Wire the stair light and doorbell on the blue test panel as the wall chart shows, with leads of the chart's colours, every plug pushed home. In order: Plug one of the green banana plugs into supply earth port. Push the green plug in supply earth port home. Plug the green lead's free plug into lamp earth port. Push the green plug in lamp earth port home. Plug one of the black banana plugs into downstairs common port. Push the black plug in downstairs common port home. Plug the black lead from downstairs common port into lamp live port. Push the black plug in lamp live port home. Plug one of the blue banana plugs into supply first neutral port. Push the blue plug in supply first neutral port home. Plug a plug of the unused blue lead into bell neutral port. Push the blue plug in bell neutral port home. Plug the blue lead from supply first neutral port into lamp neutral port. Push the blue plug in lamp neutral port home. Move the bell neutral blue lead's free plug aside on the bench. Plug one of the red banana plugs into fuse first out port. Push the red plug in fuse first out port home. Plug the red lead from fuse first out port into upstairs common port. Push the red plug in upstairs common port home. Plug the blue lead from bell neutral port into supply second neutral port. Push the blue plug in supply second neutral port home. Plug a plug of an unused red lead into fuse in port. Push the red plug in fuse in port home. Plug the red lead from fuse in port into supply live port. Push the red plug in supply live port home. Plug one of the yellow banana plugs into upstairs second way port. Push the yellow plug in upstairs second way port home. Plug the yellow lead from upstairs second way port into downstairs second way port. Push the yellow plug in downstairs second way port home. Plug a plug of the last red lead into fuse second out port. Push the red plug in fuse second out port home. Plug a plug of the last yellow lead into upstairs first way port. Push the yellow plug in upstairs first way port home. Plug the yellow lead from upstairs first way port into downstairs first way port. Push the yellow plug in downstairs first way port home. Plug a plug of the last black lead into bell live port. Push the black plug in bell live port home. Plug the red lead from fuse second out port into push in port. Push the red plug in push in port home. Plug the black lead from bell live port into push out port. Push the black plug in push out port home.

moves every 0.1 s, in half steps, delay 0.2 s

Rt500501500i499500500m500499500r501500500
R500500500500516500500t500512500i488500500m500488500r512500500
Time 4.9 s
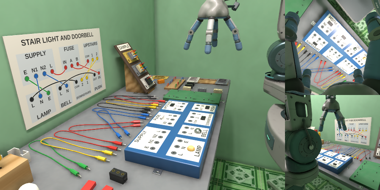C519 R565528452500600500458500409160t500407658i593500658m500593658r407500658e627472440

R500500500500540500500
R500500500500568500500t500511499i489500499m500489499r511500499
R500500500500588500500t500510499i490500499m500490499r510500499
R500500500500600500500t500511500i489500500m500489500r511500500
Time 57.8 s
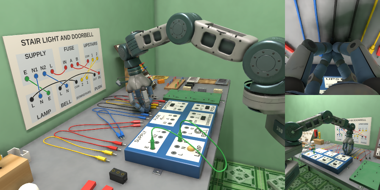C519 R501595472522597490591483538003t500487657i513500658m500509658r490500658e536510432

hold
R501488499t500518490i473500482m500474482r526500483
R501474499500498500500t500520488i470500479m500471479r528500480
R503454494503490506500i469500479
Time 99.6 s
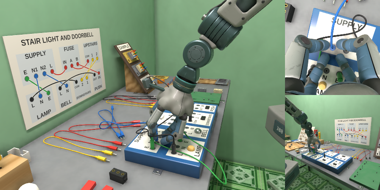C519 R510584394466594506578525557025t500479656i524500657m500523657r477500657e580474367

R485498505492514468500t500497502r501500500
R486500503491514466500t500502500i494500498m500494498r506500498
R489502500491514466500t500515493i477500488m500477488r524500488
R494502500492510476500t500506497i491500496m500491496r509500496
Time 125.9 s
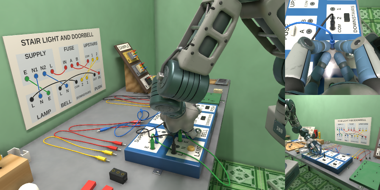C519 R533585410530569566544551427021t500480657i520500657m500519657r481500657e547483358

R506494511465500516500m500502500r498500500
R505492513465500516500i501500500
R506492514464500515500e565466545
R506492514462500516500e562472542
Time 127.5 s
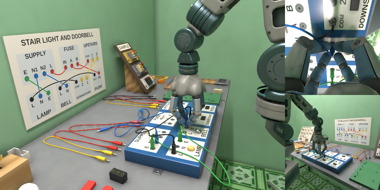C519 R535583415500600500535500406008t500485655i513500654m500512653r487500654e576466385

R500500500t500522485i467500474m500470476r532500475
R500504500t500519488i470500478m500474480r528500479
R500512500
R500518500t500521487i468500476m500472478r530500477
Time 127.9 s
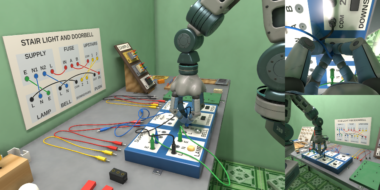C519 R535583416500600500535500406004t500486654i512500654m500510652r489500653e576466385

R500522500t500524484i464500471m500468473r534500472
R500524500t500527481i461500466m500464469r537500467
R500526500t500528479i459500463m500463466r539500464
R500522500r539500465
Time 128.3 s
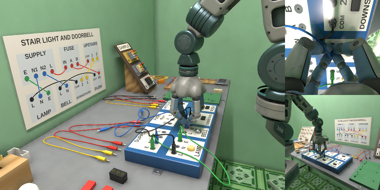C519 R535585416499600500535500406004t500487654i512500654m500510652r489500653e575466387

hold
hold
R501514501t500524484i464500471m500468473r534500472
R501508501t500521486i468500475m500471477r530500476
R501506501t500514492i476500484m500479486r522500485
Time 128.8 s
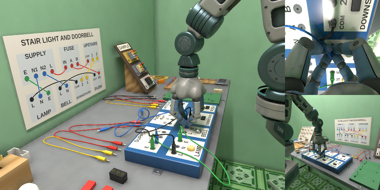C519 R536585416499600500535501406004t500487654i512500654m500510652r489500653e575466386

Rt500501500i494500497m500497499r504500498
Rt500492503i509500503m500511504r490500504
Rt500491504i511500504m500514505r488500505
Rt500490503i512500504m500514505r487500504
R499498501t500493502i507500502m500507502r493500502
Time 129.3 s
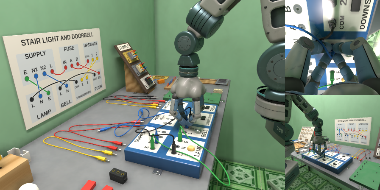C519 R536586416500600500535500406021t500480657i520500656m500519656r480500657e575467387

R500478500t500495501i502500500r498500500
R499458501i499500500m500499500r501500500
R496436504
R492422512t500500501
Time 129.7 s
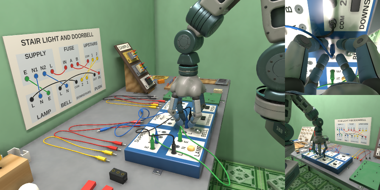C519 R535580416499600500535500406030t500474658i523500657m500523657r476500657e577466385

R481424529t500501500
R470438549499502499500t500503499
R459460566499518499500t500503499
R451480575499538499500
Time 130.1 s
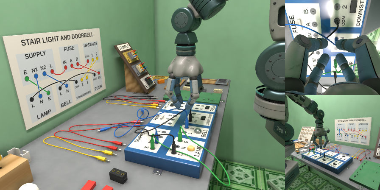C519 R532566421499600500535500406029t500475658i523500658m500523658r477500658e582465383

R447492579500564500500
R447496582500582500500
R450498582500590500500
R448500580501590501500
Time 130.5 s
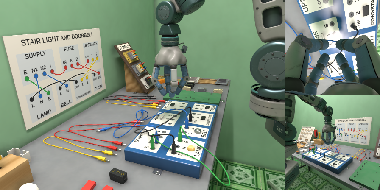C519 R521563438500600499493500400027t500477658i523500658m500523658r477500658e571468396

R448500580501592501500
R448502580501592501500
R448504580501590501500
R450506582500590500500t500501500i499500500m500499500r501500500
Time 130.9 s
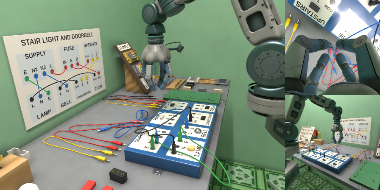C519 R510563455500600500433500426027t500477658i523500658m500523658r477500658e560474409

R449512579500592500500t500504499i494500498m500495498r505500498
R452522576501592501500t500503500i497500500m500497500r503500500
R462546560501592501500t500503498i495500498m500495498r505500498e461562549
R473568543501592501500t500499500i501500500m500501500r499500500e468558536
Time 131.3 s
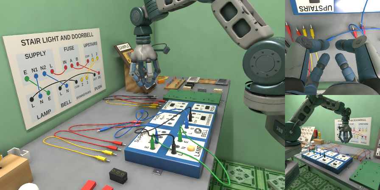C519 R500565472501600499401501484021t500480657i519500657m500520657r480500657e551484424

R484574523501590501500t500500501i501500501m500500501r500500501
R492566512501588501500t500500501m500501501r499500501
R499552501501572501500
R499536499501552501500
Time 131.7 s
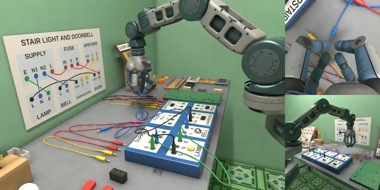C519 R496580478500600499412501548021t500480658i520500657m500520657r480500657e545495430

R500520500501528501500
hold
R501500499500502500500
hold
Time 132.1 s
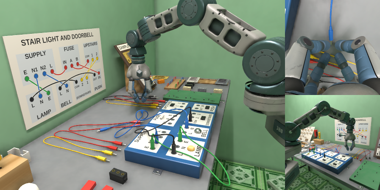C519 R496585478500600500427500568020t500480657i520500658m500520657r480500657e545496430

hold
R501512493508496500500
R501524487516494501500
R501530482524492501500
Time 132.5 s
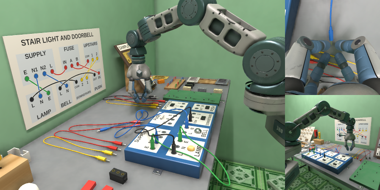C519 R496586478500600502427499568020t500480657i520500658m500520657r480500657e544496429

R504530484528492502500
R505530489527492501500
R505528491521494501500
R501522496
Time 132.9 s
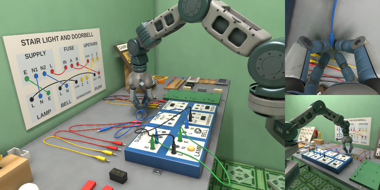C519 R496593475498598521422485561020t500480657i520500658m500520657r480500657e543494419

R500514500
hold
R501502501
Rt500505500i494500500m500495500r505500500
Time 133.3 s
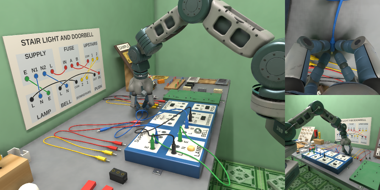C519 R496595475497597524422483561020t500480657i520500658m500520657r480500657e543495417

R499500499
R499500499t500505500i494500500r505500500
Rt500505500i494500499m500495500r505500500
Rt500505500i494500499m500495500r505500500
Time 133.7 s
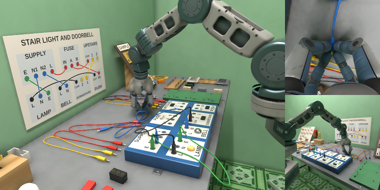C519 R496595475497597524422483561012t500485658i515500658m500516657r484500657e543495417

Rt500506499i493500499m500495500r505500500
Rt500507499m500495500r505500500
Rt500502499i498500499m500494500r506500500
Rt500503498i496500498m500495499r505500499
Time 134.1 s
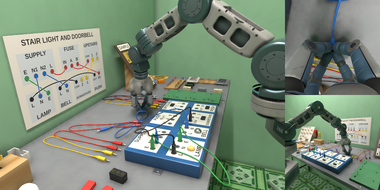C519 R496595475497597524422483561005t500487659i513500659m500512658r488500659e543495417

Rt500508496i489500495m500492495r509500495
Rt500513493i481500490m500484490r516500490
Rt500517492i477500487m500480487r520500487
hold
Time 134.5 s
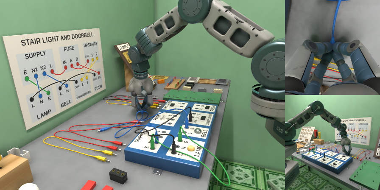C519 R496595475497597524422483561003t500487659i513500659m500510658r490500658e543495417

hold
R500490503496500499500t500521487i469500480m500474482r526500482
R499476504487500499500t500523486i466500478m500471480r529500480
R497462509477500498500t500523485i466500477r529500479
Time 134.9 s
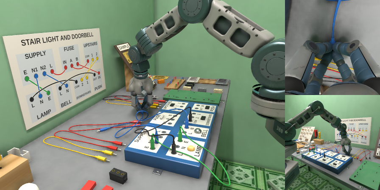C519 R496594475498598521422485561002t500488659i513500659m500509657r491500658e543494417

R499454510470500496500
R499454510473500496500m500472480
R500454506479502499500
R498452496489512500500
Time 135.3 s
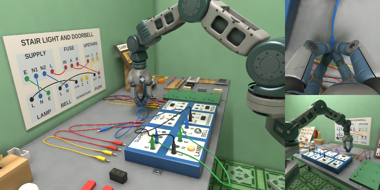C519 R496585476500600503422498563001t500488659i513500659m500508657r491500657e544494426

R500446489496524502500
R499434475497538500500
R501422465497552500500
R503418459496558502500
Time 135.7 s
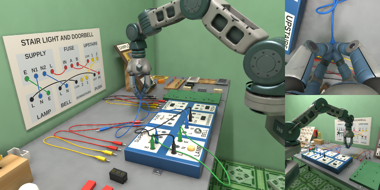C519 R496572472500600499437500578001t500488659i513500659m500508657r491500657e547490425

R503418456494558500500
R505418457493558502500
R508420457492558503500
R510420457492558506500
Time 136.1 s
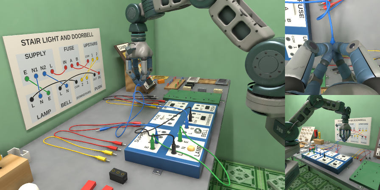C519 R497555463497600497475503597001t500488659i513500659m500508657r491500657e552483419

R512420456490558507500
R515424456489560509500
R519428451489560512500
R521434446489558514500
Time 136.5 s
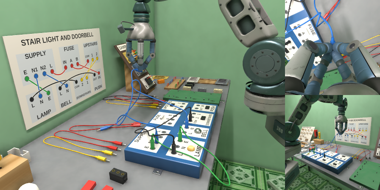C519 R499540455491599494513507599001t500488659i513500659m500508657r491500657e561474417

R521438437491558519500
R524444432492558520500
R528450427495558520500
R531458422496558521500
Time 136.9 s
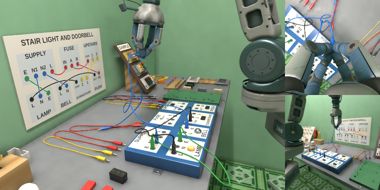C519 R503525440474596497555518581001t500488659i513500659m500508657r491500657e574467406

R532468417498556523500
R531478422500546517500
R527492431502532513500
R519520446502518510500
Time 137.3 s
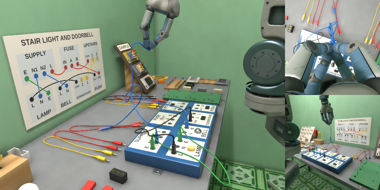C519 R509519426461592507576528559001t500488659i513500659m500508657r491500657e591465381

R516546457503506508500
R516562457504500510500
R519570454505500513500
R520572453505500515500
